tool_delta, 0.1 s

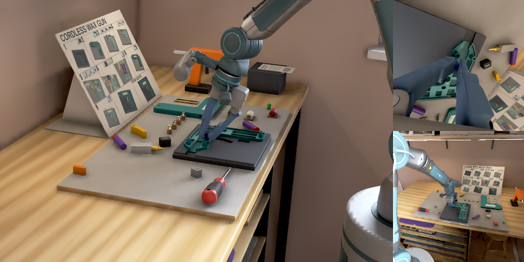R 48 567 1528, -29 95 8, -92 -30 26, 9. Base. Camera 628, 2 35 94, 100 -5 0

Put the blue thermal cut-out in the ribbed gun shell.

R501500504496501500491 B500500500
